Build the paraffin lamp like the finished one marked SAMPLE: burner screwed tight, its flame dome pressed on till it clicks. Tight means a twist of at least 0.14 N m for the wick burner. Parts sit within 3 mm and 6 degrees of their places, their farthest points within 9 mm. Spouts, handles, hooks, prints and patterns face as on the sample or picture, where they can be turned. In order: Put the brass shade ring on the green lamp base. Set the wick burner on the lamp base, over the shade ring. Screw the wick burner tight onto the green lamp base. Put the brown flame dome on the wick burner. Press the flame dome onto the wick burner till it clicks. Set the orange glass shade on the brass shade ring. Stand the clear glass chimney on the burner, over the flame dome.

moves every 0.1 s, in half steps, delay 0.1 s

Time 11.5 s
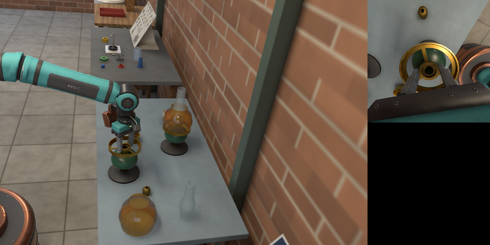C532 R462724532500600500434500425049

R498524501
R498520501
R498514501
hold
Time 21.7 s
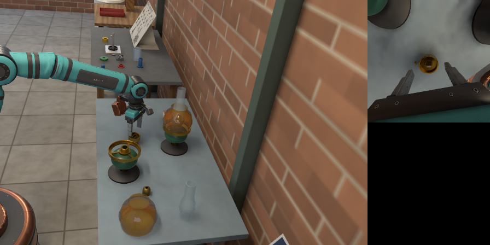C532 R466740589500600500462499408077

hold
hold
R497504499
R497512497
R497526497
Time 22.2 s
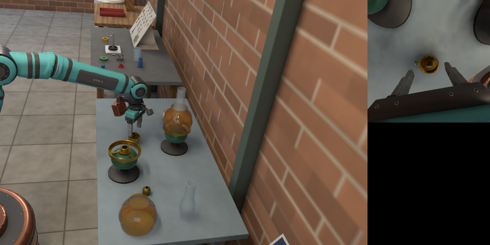C532 R466741589500600500462500407077

R498536496
R499534498
R499526498
R497512499
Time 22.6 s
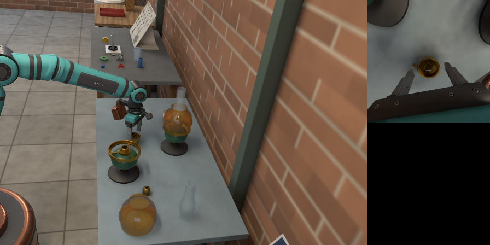C532 R465747589500600500462500407077

R497506499
hold
hold
R499498498500500500460
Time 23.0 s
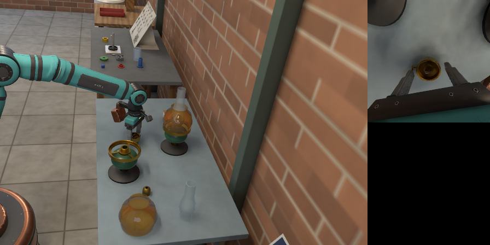C532 R465749589500600500462500407077

R499496498500500500460
R499496498500500500460
R499496498500500500490
R499496498500500500490
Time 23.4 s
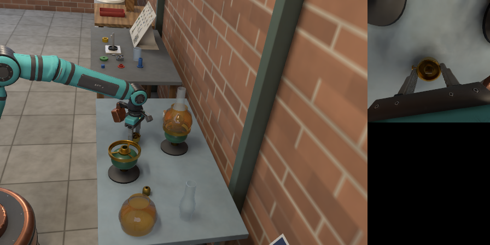C532 R465749589500600500462500407056

R499496498500500500490
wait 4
R497484499
R498470496
R498450490499504498500
R498436479500506500500
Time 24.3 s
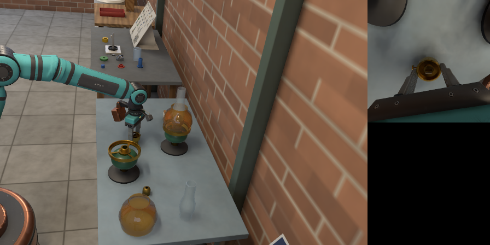C532 R465747589500600500462500407056

R495414463500508500500
R497398447500508500500
R497384434502510499500
R496384429500510500500
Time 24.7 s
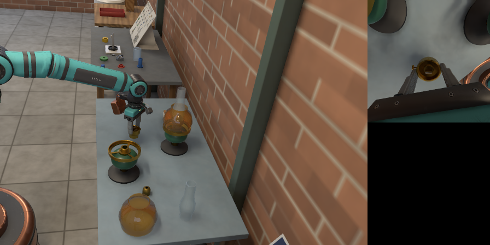C532 R465733584500600500458500409056

R497386424500510500500
R497394417500508500500
R497410403499510498500
R494430390499510498500
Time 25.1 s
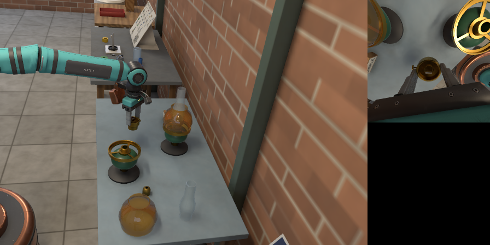C532 R465714570500600501453500412056

R490454378498510501500
R487472372498508501500
R487488375498508501500
R485496387499510498500
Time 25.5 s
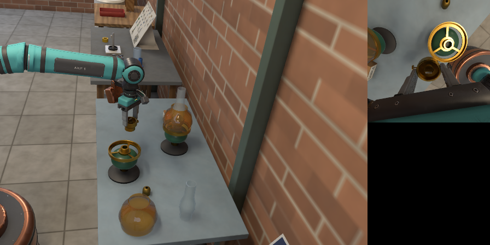C532 R464704550500600500448500415056

R488504416500510500500
R490508444500510500500
R495508474
hold
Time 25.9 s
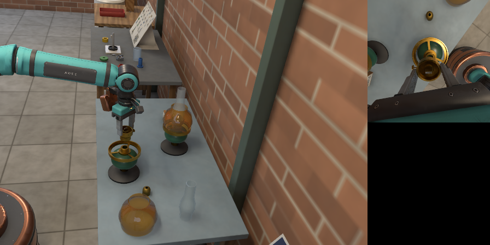C532 R461704533500600501443501418056

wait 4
R498498501
hold
hold
R498510501
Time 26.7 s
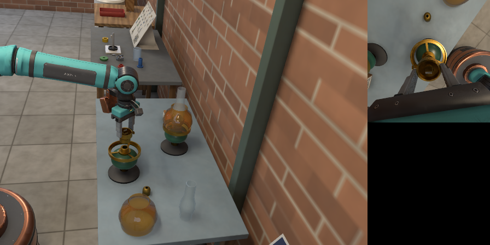C532 R461705532500600500442500418056

R498524501
R498540501
R500546500
R500542500
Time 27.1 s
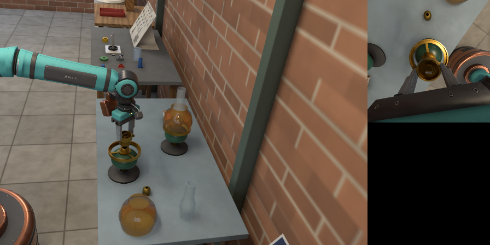C532 R462710533500600500442500418056

R498534501
R497522500
R498514501
hold
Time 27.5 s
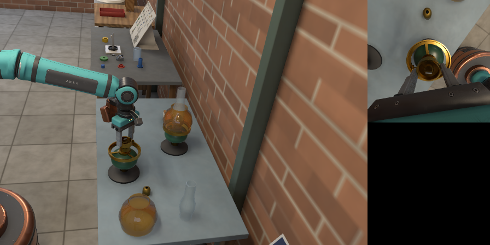C532 R462716533500600500442500418057

R498504501
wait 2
R498504501499544498500
R498506501499588498500
R498506501499620498500
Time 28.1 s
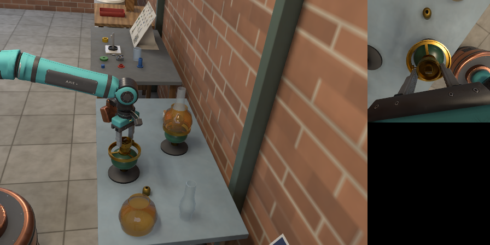C532 R462716532500600500438500422056

R499506501500626500500
R499506502500626500500
R499506502500628500500
R498506502500628500500
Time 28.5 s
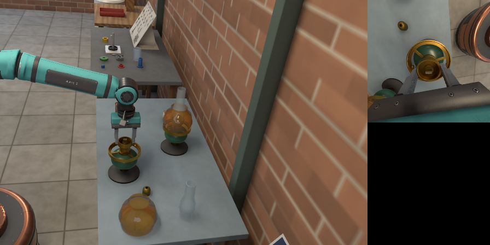C532 R462716533500600500401500485056

R498506502500628500500
R499506502500628500500
R498506501500628500500
R498506501500628500500
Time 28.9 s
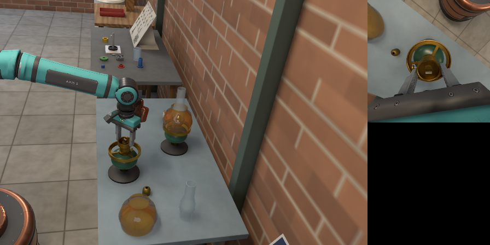C532 R462716532500600500420500559056

R499504501500628500500
R497504501500628500500
R497504501500628500500
R498504502500628500500
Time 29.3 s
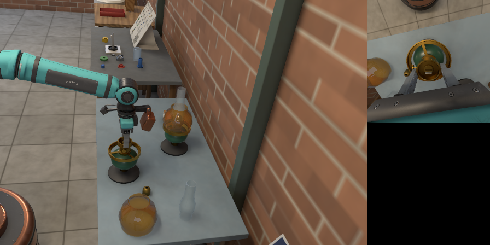C532 R462717532500600500485500599056

R498504502500628500500
R499504502500628500500
R496504502500628500500
R497504502500628500500
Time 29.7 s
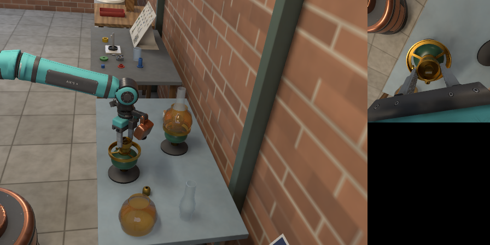C532 R462717532500600500560500580056

R497504503500628500500
R496504502500626500500
R497504501500626500500
R498504502500628500500
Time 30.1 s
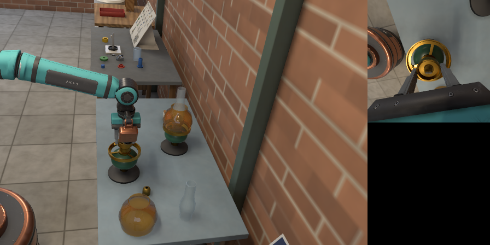C532 R462717532500600500599500515056

R498504502500628500500
R499502502500628500500
R497502504500624500500
R497500502500604500500
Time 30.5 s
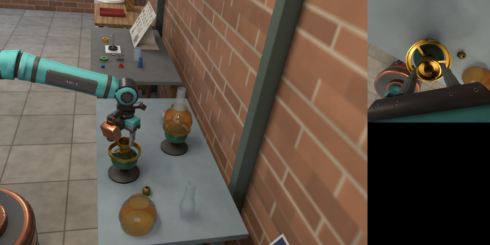C532 R462717532500600500580500441056

R497502503500578500515
R499502502500544500500
hold
R498496499
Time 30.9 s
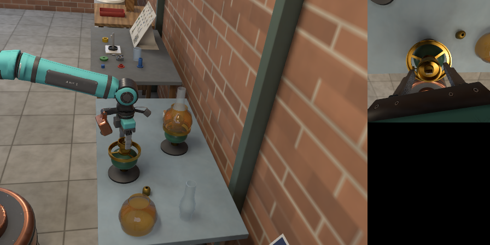C532 R462717533500600500540500408071

R498496499500494500500
R497496501500456500500
R497496501500416500500
R497496501500386500500
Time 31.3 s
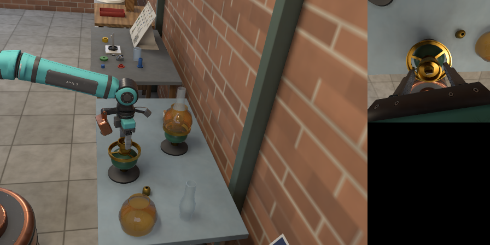C532 R462717533500600500544500410071

R498496499500376500500
R499498499500374500500
R500498500500374500500
R498498501499374498500
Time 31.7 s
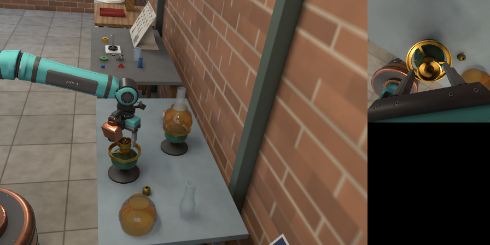C532 R462717533499600500593501463071

R498496500500374498500
R498496500500374498500
R498496500500374500500
R498498499500374500500
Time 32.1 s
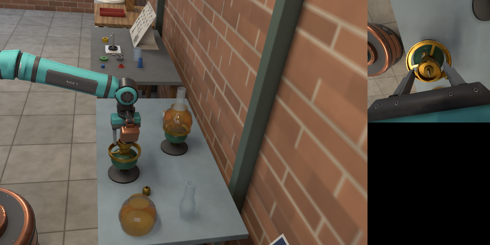C532 R462717533500600500592500539071

R498498499500374500500
R499498499500374500500
R497498499500374500500
R497498499500374500500
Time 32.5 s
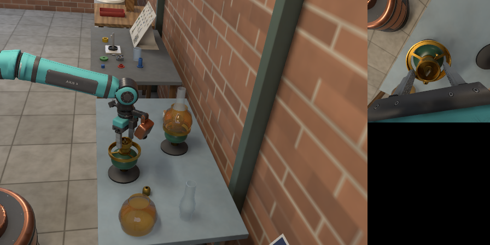C532 R462717533500600500538500593071

R498498500500374500500
R498498500500374500500
R498498500500374500500
R498498499502374501500
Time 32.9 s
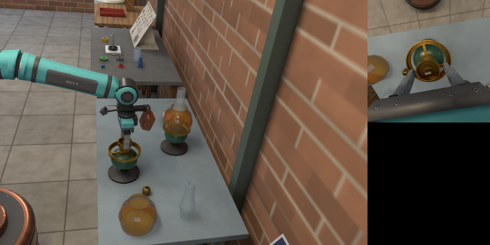C532 R462717533500600499461501592071

R498496499502374501500
R499498499500374500500
R499498498500374500500
R498498501500374500500
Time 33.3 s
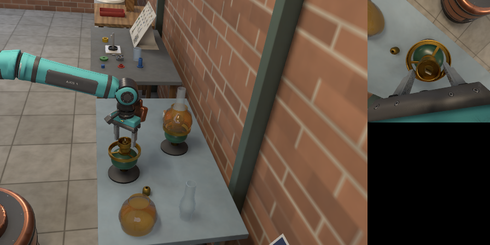C532 R462717533500600500407500538071

R498498500500380500500
R498498500500408500500
R498498500500442500500
R498496499500474500500
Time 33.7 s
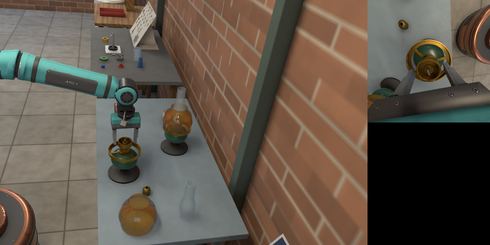C532 R462717533500600500406500467071

R498498499500490500500
hold
R498498499500500500460
R500498500500500500460
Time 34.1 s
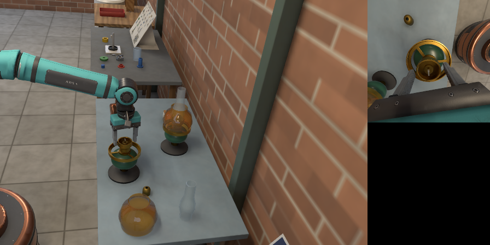C532 R462717533500600500410500456071

R497496501500500500460
R499496502500500500490
R497496501500500500490
R498496499500500500490
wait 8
R500498500500544500500
R500498500500586500500
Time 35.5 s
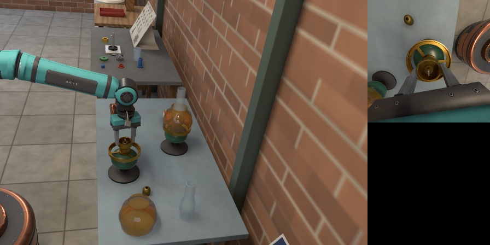C532 R462717533500600500410500456057

R500500500500618500500
R500502500500622500500
R500504500500624500500
R498504500500624500500
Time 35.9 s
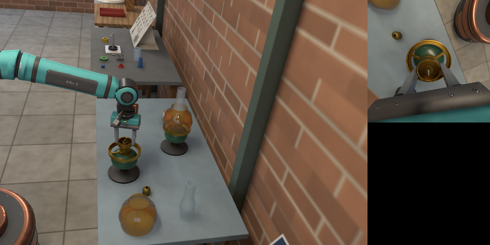C532 R462717533500600500401500514057

R498504501500624500500
R498504501500622500500
R497504500500622500500
R498504499500624500500
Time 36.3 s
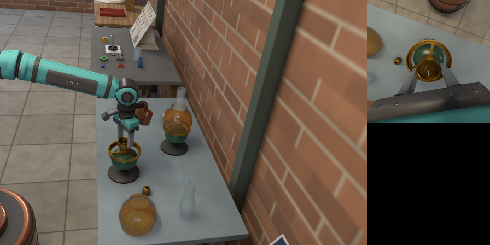C532 R462717532500600500439500579057

R498504499500624500500
R498504499500624500500
R498504500500624498500
R498504500500624498500
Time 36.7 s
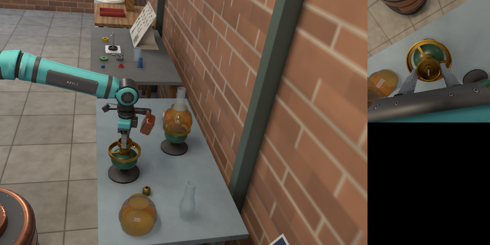C532 R462717532500600500511500599057

R498504501500624500500
R496504502500622500500
R497504503502624499500
R497504500501624498500
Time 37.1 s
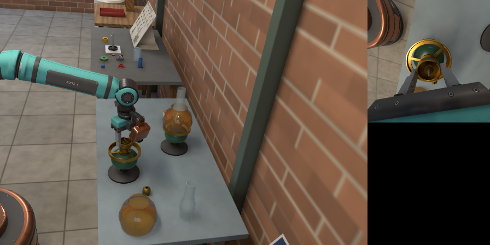C532 R462717532500600500577500564057

R497504501500624500500
R497504501500622500500
R498504502500622498500
R498502502500624498500
